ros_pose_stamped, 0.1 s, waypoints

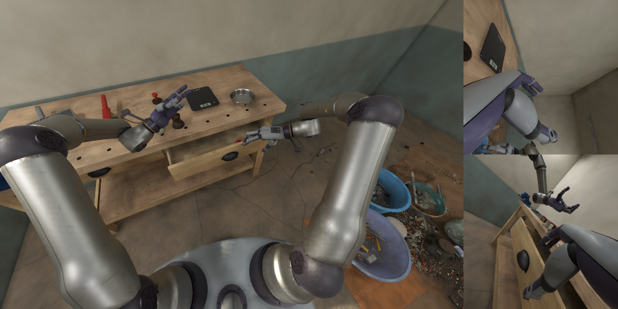R 507 -206 861, 19 45 -87, 20 85 48, 96, tips 16 -5 137, 28 108 138, 5 107 138, -11 30 87. L 596 82 1112, -5 -83 55, -95 21 24, 90, tips 16 2 137, 27 -104 138, 5 -105 138, -11 -31 88. Camera 43 -13 1436, 60 -10 -80, -17 -99 0
right_pose: {position: {x: 0.5067, y: -0.2062, z: 0.8613}, orientation: {x: 0.119, y: 0.960, z: 0.243, w: 0.070}}
right_gripper: {position: 0.0962}
right_thumb: {thumb_x: 0.0163, thumb_y: -0.0051, thumb_z: 0.1368}
right_index: {index_x: 0.0277, index_y: 0.1078, index_z: 0.1381}
right_middle: {middle_x: 0.0055, middle_y: 0.1075, middle_z: 0.1381}
right_ring: {ring_x: -0.0109, ring_y: 0.0302, ring_z: 0.0875}
left_pose: {position: {x: 0.5958, y: 0.0822, z: 1.1121}, orientation: {x: 0.372, y: -0.294, z: 0.505, w: 0.722}}
left_gripper: {position: 0.0898}
left_thumb: {thumb_x: 0.0164, thumb_y: 0.0017, thumb_z: 0.1365}
left_index: {index_x: 0.0274, index_y: -0.1044, index_z: 0.1379}
left_middle: {middle_x: 0.0055, middle_y: -0.1047, middle_z: 0.1378}
left_ring: {ring_x: -0.0109, ring_y: -0.0305, ring_z: 0.0880}

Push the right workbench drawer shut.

right_pose: {position: {x: 0.4959, y: -0.2087, z: 0.8482}, orientation: {x: 0.150, y: 0.949, z: 0.272, w: 0.059}}
right_thumb: {thumb_x: 0.0164, thumb_y: -0.0048, thumb_z: 0.1368}
right_index: {index_x: 0.0276, index_y: 0.1069, index_z: 0.1381}
right_middle: {middle_x: 0.0055, middle_y: 0.1068, middle_z: 0.1381}
right_ring: {ring_x: -0.0109, ring_y: 0.0301, ring_z: 0.0868}
left_pose: {position: {x: 0.5949, y: 0.0825, z: 1.1131}, orientation: {x: 0.375, y: -0.296, z: 0.505, w: 0.719}}
left_gripper: {position: 0.0896}
left_thumb: {thumb_x: 0.0162, thumb_y: 0.0025, thumb_z: 0.1370}
left_index: {index_x: 0.0277, index_y: -0.1044, index_z: 0.1379}
left_middle: {middle_x: 0.0055, middle_y: -0.1050, middle_z: 0.1374}
left_ring: {ring_x: -0.0109, ring_y: -0.0305, ring_z: 0.0881}
